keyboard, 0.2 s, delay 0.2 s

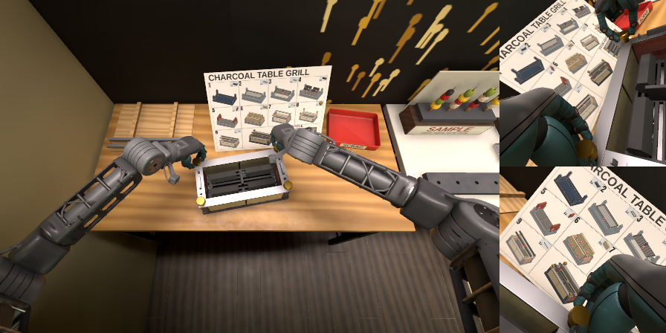R 97 694 378, 0 100 2, -25 -2 97, 20, tips 14 29 124, 23 64 125, 6 63 125, -10 41 57. L -177 694 326, 1 100 2, -60 2 -80, 21, tips 15 -28 124, 24 -64 126, 6 -64 125, -10 -42 56. Base. Head 1 66. Camera 824, 0 91 40, 100 0 0

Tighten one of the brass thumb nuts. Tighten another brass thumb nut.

R> w1 e20 x15 ring 0 1 -1 L> e19 x15 thumb 1 -3 -1 index 0 1 0 middle 0 1 0
